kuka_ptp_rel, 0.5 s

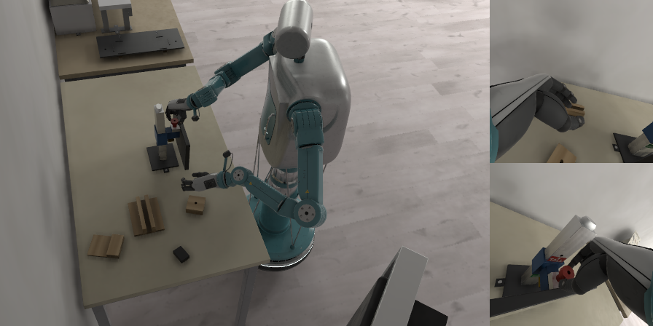R joints 49 11 -59 104 -4 -111 78, 505 -74 219, 15 -6 -99, 88 -45 16, 16, tips 14 24 125, 15 66 125, 7 45 62. L joints -2 62 -25 131 -3 -41 128, 448 236 223, 48 -67 -57, -81 -58 0, 30, tips 16 -24 124, 21 -70 125, 4 -69 125. Torso joints 351. Base. Camera 465 1312 1596, -13 -63 -76, -99 10 9

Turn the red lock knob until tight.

R: PTP_REL {A1 -0.01, A2 -0.12, A3 -0.13, A4 -0.09, A5 -0.28, A6 -0.12, A7 0.20}
R: GRIP(24.4)
R: SET_thumb({thumb_x -0.4, thumb_y -7.7, thumb_z 0.3})
R: SET_index({index_x -0.1, index_y 7.2, index_z 1.1})
R: SET_middle({middle_x 0.0, middle_y -1.0, middle_z 5.1})
L: PTP_REL {A1 -0.09, A2 0.02, A3 0.05, A4 0.07, A5 -0.06, A6 -0.02, A7 0.04}
